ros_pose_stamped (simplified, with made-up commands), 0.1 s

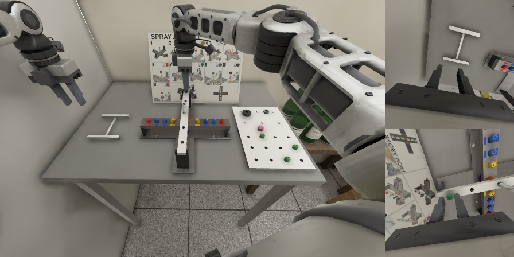R 611 -181 127, 0 1 -100, -94 35 0, 24. L 600 195 148, -1 0 -100, -35 -93 0, 36. Base. Head -20 46. Camera 115 -27 419, 65 -24 -72, -34 -94 0
right_pose: {position: {x: 0.6108, y: -0.1807, z: 0.1267}, orientation: {x: -0.570, y: 0.822, z: 0.002, w: 0.002}}
right_gripper: {position: 0.0242}
left_pose: {position: {x: 0.5998, y: 0.1945, z: 0.1475}, orientation: {x: 0.984, y: -0.180, z: -0.004, w: 0.001}}
left_gripper: {position: 0.0356}
base: {forward: 0.0000, left: 0.0000, turn_left: 0.000}
head: {pan: -0.349, tilt: 0.810}

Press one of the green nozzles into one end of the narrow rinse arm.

right_pose: {position: {x: 0.6109, y: -0.1807, z: 0.1267}, orientation: {x: -0.570, y: 0.822, z: 0.002, w: 0.002}}
right_gripper: {position: 0.0002}
left_pose: {position: {x: 0.5998, y: 0.1946, z: 0.1475}, orientation: {x: 0.984, y: -0.180, z: -0.005, w: 0.002}}
